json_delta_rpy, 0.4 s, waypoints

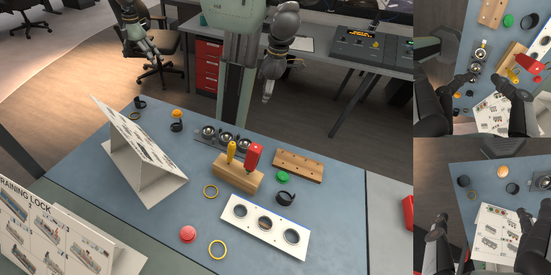R 442 -275 318, 0 0 -100, 0 100 0, 126, tips 0 -76 145, 23 101 131, 0 74 147, -23 101 131. L 447 277 316, 0 -1 -100, 97 26 -1, 32, tips 0 26 145, 23 -103 129, 0 -24 147, -23 -101 131. Base. Camera 1103 356 759, -62 -28 -73, -44 90 2

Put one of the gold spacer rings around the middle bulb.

{"right": {"position": {"x": -2.7, "y": -3.5, "z": 0.0}, "rotation": {"roll": -0.2, "pitch": 0.0, "yaw": 0.0}, "thumb": {"thumb_x": 0.0, "thumb_y": 0.5, "thumb_z": 0.2}, "index": {"index_x": 0.0, "index_y": 1.5, "index_z": -1.5}, "ring": {"ring_x": 0.0, "ring_y": 1.5, "ring_z": -1.5}}, "left": {"position": {"x": -2.7, "y": -3.5, "z": 2.0}, "rotation": {"roll": 0.0, "pitch": -0.2, "yaw": 0.0}, "thumb": {"thumb_x": 0.0, "thumb_y": 0.9, "thumb_z": 0.6}, "index": {"index_x": 0.0, "index_y": 0.1, "index_z": 0.1}, "middle": {"middle_x": 0.0, "middle_y": 0.1, "middle_z": 0.1}, "ring": {"ring_x": 0.0, "ring_y": -1.6, "ring_z": -1.7}}, "base": {"forward": 13.6, "left": 13.6, "turn_left": 0.0}}
